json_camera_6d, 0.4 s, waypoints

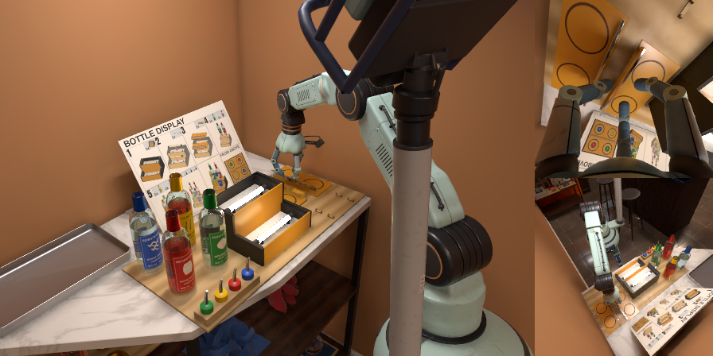R 74 -18 1434, -1 85 53, -63 41 -66, 36, tips 0 -26 147, 23 13 147, -22 13 146. Base. Camera 806, -1 -86 -51
{"arm": {"position": [0.074, -0.018, 1.434], "rotation": [0.777, 0.338, -0.531, -0.629, 0.410, -0.660], "gripper": 0.036, "thumb": [0.000, -0.026, 0.147], "index": [0.023, 0.013, 0.147], "middle": [-0.022, 0.013, 0.146]}, "base": [0.000, 0.000, 0.000]}

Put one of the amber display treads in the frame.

{"arm": {"position": [0.046, -0.019, 1.450], "rotation": [0.777, 0.341, -0.529, -0.629, 0.412, -0.659], "gripper": 0.035, "thumb": [0.000, -0.025, 0.147], "index": [0.023, 0.013, 0.147], "middle": [-0.022, 0.013, 0.146]}, "base": [0.000, 0.000, 0.000]}
